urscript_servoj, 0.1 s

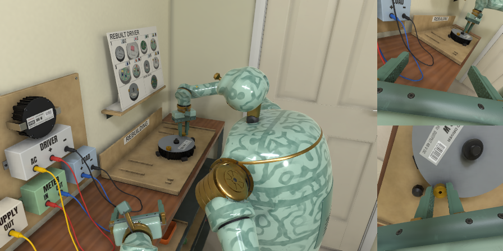R joints 126 51 -115 93 -107 97 -137, 561 -313 80, 0 0 -100, 56 83 0, 23. L joints -40 34 60 144 -69 66 -71, 328 301 147, 63 -75 -19, -75 -65 10, 110. Torso joints 203. Base. Camera -96 767 677, 46 -79 -40, -86 -51 3
servoj([2.1953, 0.8883, -2.0140, 1.6205, -1.8592, 1.6901, -2.3970]) # right
rq_move(201) # right
servoj([-0.6952, 0.5897, 1.0534, 2.5069, -1.2069, 1.1508, -1.2412]) # left
rq_move(0) # left
set_torso([0.203])
set_base([0.000, 0.000, 0.0000])

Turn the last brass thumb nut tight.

servoj([2.1680, 0.8949, -1.9748, 1.6198, -1.8889, 1.7148, -1.9320]) # right
rq_move(229) # right
